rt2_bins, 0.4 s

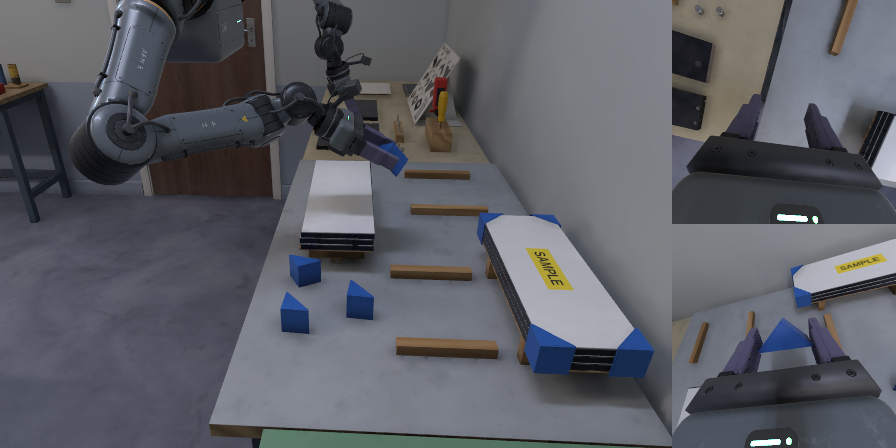R 444 -236 221, 88 7 -48, 3 -100 -9, 66. L 367 282 158, 38 4 -93, 11 -99 1, 62. Base. Camera 389 -1183 554, -5 88 -46, 100 6 0

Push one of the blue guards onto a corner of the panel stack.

0 137 203 120 110 131 179 103 128 128 128 128 128 128 87 128 128 128
